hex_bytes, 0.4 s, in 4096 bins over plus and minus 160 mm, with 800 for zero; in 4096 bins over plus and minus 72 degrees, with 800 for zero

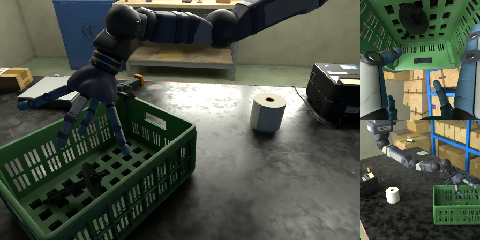R -225 308 407, -44 78 -44, 9 -44 -89, 102, tips 0 -59 146, 113 0 130, 0 58 147, -113 0 131. Base. Camera 523, 0 56 83, 100 1 0

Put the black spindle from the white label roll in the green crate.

6D88EB63781D7E77F917780074E8088008008008008BA803800800800800800800
